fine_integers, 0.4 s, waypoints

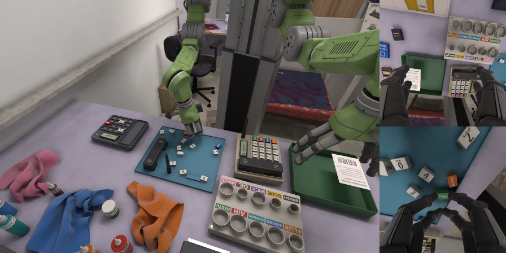R 357 11 34, -17 20 -97, -75 -66 0, 17, tips 18 -16 146, 18 17 146, -18 5 146, -18 -6 146. L 393 430 217, 0 0 -100, 42 -91 0, 126, tips 18 74 147, 18 -74 147, -18 -74 147, -18 74 147. Base. Camera 805 339 579, -57 -47 -68, -61 79 -3
35679,1053,3389,-27393,12442,3641,1712,1849,-1568,14636,1842,1744,14612,-1842,491,14643,-1842,-614,14623,39266,43005,21668,-30673,-6784,-61,12610,1842,7400,14658,1842,-7407,14654,-1842,-7407,14654,-1842,7407,14654,0,0,0

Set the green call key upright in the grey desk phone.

38780,1036,11845,-26424,14081,3481,245,1849,-649,14289,1842,437,14130,-1842,-872,13935,-1842,600,14023,39241,43000,21679,-30675,-6784,-69,12610,1843,7400,14657,1842,-7408,14653,-1842,-7408,14653,-1842,7408,14653,2,5,2
